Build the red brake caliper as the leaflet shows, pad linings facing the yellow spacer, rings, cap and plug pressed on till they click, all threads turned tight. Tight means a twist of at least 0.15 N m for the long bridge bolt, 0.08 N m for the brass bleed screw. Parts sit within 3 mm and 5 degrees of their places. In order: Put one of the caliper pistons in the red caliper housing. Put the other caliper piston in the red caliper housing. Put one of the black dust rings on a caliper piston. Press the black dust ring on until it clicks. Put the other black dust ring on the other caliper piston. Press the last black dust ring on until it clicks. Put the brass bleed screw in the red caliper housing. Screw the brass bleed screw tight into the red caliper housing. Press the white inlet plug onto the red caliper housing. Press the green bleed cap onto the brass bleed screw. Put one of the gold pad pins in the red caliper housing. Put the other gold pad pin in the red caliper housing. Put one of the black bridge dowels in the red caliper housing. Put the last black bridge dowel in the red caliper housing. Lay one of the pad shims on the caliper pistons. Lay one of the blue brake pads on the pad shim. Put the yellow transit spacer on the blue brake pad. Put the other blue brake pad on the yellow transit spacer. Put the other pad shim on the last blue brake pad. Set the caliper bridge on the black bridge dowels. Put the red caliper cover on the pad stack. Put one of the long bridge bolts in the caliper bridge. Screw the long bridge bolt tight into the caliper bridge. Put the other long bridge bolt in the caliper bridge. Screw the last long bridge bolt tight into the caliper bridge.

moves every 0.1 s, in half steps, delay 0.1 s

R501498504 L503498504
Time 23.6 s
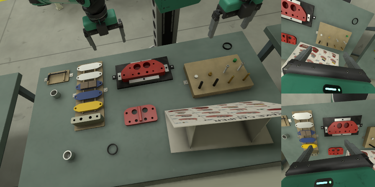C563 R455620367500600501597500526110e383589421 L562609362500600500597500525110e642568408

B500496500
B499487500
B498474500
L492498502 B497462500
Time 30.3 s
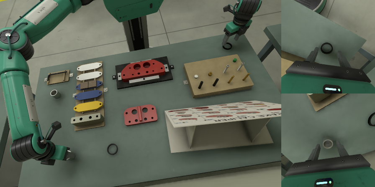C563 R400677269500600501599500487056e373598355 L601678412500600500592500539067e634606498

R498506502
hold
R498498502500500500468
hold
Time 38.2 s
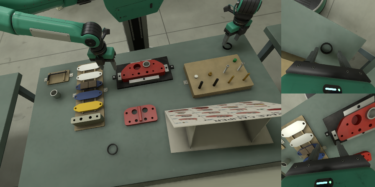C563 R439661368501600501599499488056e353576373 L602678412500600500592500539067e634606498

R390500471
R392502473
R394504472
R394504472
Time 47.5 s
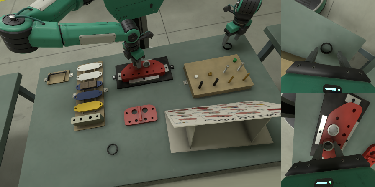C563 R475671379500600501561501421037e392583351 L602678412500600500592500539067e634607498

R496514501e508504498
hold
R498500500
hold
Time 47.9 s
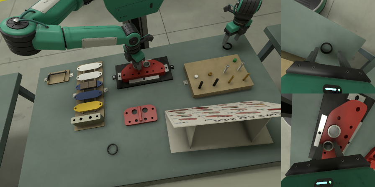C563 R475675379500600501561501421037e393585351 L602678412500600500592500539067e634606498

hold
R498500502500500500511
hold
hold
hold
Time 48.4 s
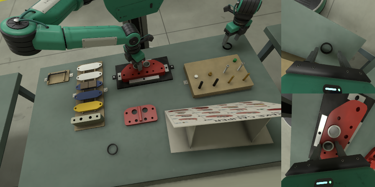C563 R475675379499600501561501421048e393585350 L602678412500600500592500539067e634606498

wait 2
R498500500 L496504499
L493512497
L491520496498500500500
L493526497
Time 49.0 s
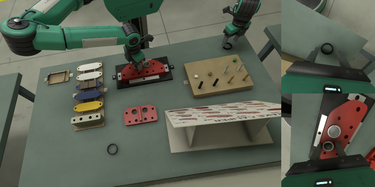C563 R475675379499600501561501421048e393585350 L601680412500600500592500539067e634606497

L496522499
L496514501
L496506501
hold
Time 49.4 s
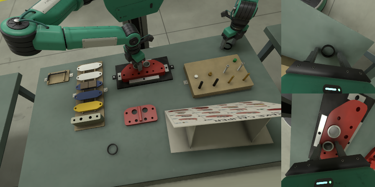C563 R475675379499600501561501421048e393585350 L600685411500600499592501539067e635607495

hold
L498496502500500500468
hold
hold
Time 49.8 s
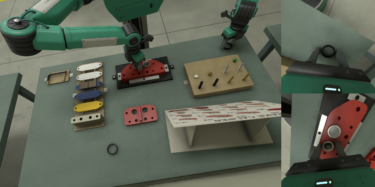C563 R475675379499600501561501421048e393585350 L600685411500600499592501539049e635607495

L498498500
hold
hold
R498484502 L494484499500498498500
R496468499 L483470497500496498500
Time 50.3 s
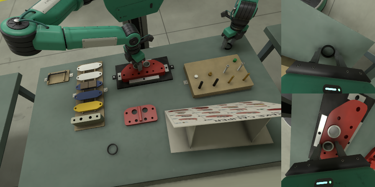C563 R475674379499600501561501421048e393584351 L600684411500600499592500539047e635607495

R493460487 L455460489500492500500
R488462470 L427458480500486500500
R479470439 L407460474500482500500
R474480411500500500519 L398464472500480502500
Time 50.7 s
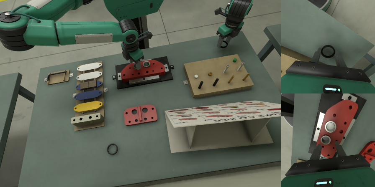C563 R473666372500600501561501421048e386581353 L587675407501600499588500548047e636607485

R470488400e454502515 L394470472500480502500e502478391
R469494396e462506512 L392474473500480500500
R468498394e469512508 L392474473500478500500
R469502396e478516504 L390478473500478502500
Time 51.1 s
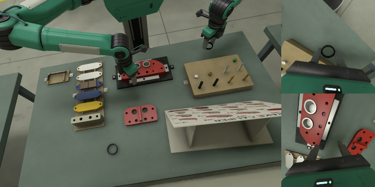C563 R466665349500600501561501421067e378583356 L564670401501600500579500561047e635602460

R469504396e486514503 L390480471498478502500
R469506396e496514499 L392482471498480502500
R469508398498500498500e501518496 L392484473500480502500
R471508396e509518492 L391484473500478500500
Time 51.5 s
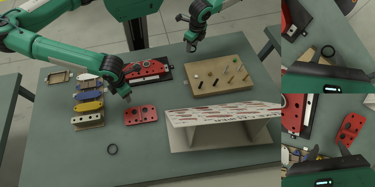C563 R461666329500600501561501421067e376585356 L544666396500600500570500571047e628600439

R471510396e513518491 L392486473500478500500
R471512398e522520487 L392488473500478502500
R471514398 L391490473498478502500
R471516398 L391492473498480502500
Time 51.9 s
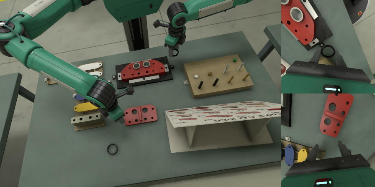C563 R454669306500600501561501421067e378589355 L520664389500600500557499582047e612598413

R472522400 L392496473500480502500
R474524401 L394500472500478500500
R479526415 L407508476498480500500
R482528432 L423514481498484502500
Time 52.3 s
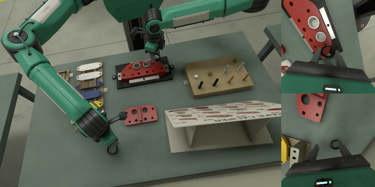C563 R448674284500600501561501421067e385595351 L497664383501600501543499590047e591599395

R491526457 L451516490498490502500
R498520480 L477516497
R503508495 L494510499
L500502502
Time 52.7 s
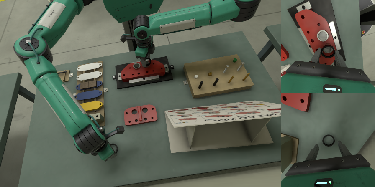C563 R446680275500600501561500421067e392601349 L488668381500600500538500593047e580602388

hold
R500498502
hold
hold
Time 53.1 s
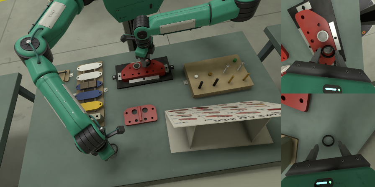C563 R446680275500600500561500421067e392601349 L488668381500600500538500592047e580602388

R503496504
R505496505 L503500504
hold
hold
hold
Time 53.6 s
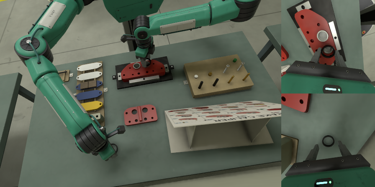C563 R446680275500600500561500421067e392601349 L488668381500600500538500592047e580602388

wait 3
L500502502
L500506500500498500500
L498510500
L498510502
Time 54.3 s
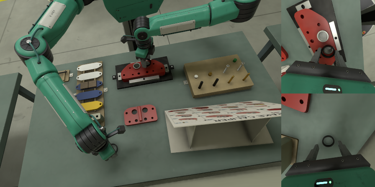C563 R446680275500600500561500421067e393601349 L488669381500600500537500593047e579603388

L500510502
L502512502500500500500
L502512502
L500510502
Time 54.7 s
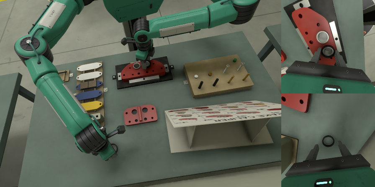C563 R446680275500600500561500421067e393601349 L488672381500600500537500593047e579604388

hold
hold
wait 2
L502500502500500500510
L502500502500500500508
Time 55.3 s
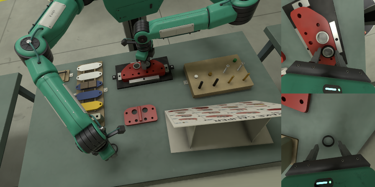C563 R446680275500600500561500421067e393601349 L488673381500600500537500593047e579605388

hold
L501500504
L501492504
L501482504
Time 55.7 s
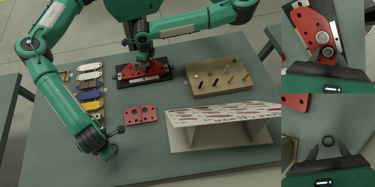C563 R446680275500600500561500421067e393601349 L488673381500600500537500593055e579605388

L500480502e498486500
Re510500498 Le500488500
L502496502
hold
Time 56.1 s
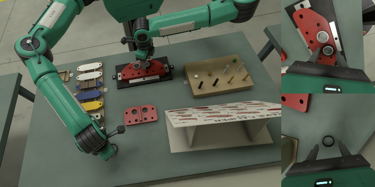C563 R446680275500600500561500421067e393601349 L488670381500600500537500593055e579603388

hold
L500498502500500500486
hold
hold
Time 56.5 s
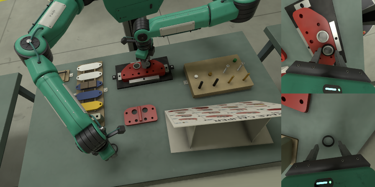C563 R446680275500600500561500421067e393601349 L488670381500600500537500593041e579602388

hold
L500500502
L500506502
L502512502
L502514502
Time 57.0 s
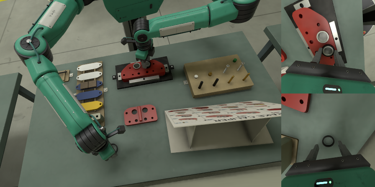C563 R446680275500600500561500421067e393601349 L488671381500600500537500593041e579603388

L502516502
L502522502
L502528502
hold
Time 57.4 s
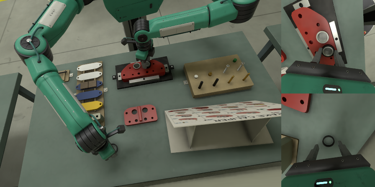C563 R446680276500600500561500421067e393601349 L488672381500600500537500593041e579604388

hold
R502506500
R502514500
R502522500
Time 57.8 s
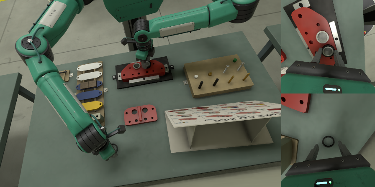C563 R447681276500600500562500421067e393601348 L488672381500600500537500593041e579604388

R502526500
R502522500500500502500
R502516500
hold
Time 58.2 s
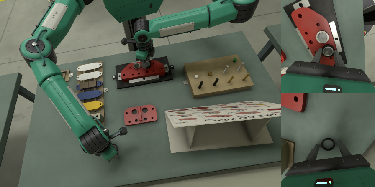C563 R447686275499600500561501421067e395604348 L488672381500600500537500593041e579604388

hold
R500498502500500500468
hold
hold
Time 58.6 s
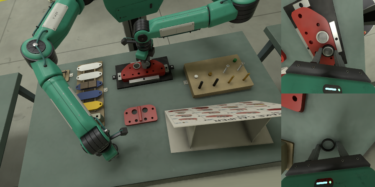C563 R447687276499600500561501421047e395605348 L488672381500600500537500593041e579604388

R500498500
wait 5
R500500500
hold
hold
hold
R500486500 L502514502
R501472504 L502500502
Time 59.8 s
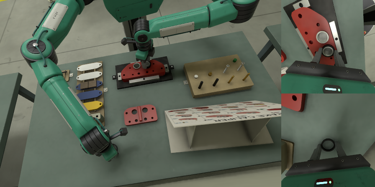C563 R447687275499600501561501421047e395605348 L488672381500600500537500593041e579604388

R507460525 L511480502500504500500
R514454550 L521462502500508500500
R520454578 L546452503500516500500
R525460595 L574456501500526500500
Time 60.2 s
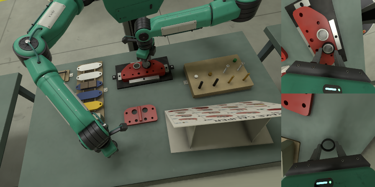C563 R449678282499600500561501421047e387597350 L491667380500600501541500591041e584600390

R528468600e462468516 L590462500500532500500
R529474602e470468514 L596466499500534500500
R529478604 L598470499500534500500
R527480605 L598472499500534500500
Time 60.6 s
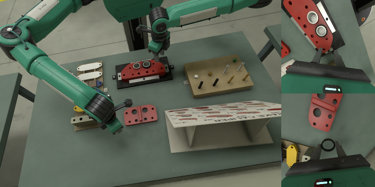C563 R454672301499600500562500421047e381591353 L507659380500600500559500581041e598597400

R529482604 L596476501500536500500
R527484605 L598476499500536498500
R529484604500500500500e497482505 L598478499500534498500
R529486604e503478504 L596480499500534500500
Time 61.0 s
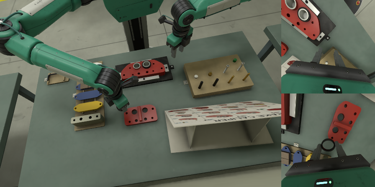C563 R459669323499600500561500421047e376587356 L528654379500600500578500562041e614596416

R529490604e508484500 L596482501500536500500e548498576
R527490605502500500500e514488497 L596484499500536498500e541498573
R527492605e519488494 L596488499500534498500e537504570
R530494606e529490490 L594492499500534498500
